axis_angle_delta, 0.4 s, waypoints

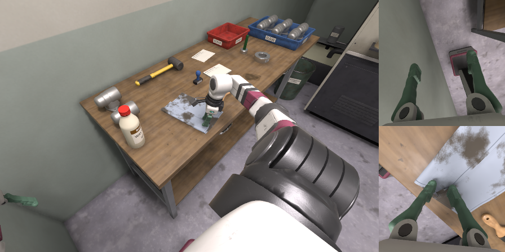R 416 -493 28, 14 11 -98, 61 -79 0, 25. L 562 212 67, 0 0 -100, 0 -100 0, 100. Camera 103 -56 626, 44 -46 -77, -72 -69 0

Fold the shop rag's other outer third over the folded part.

right position: 1.3 0.8 -0.1; gripper: 2.6
left position: 0.0 0.0 0.0
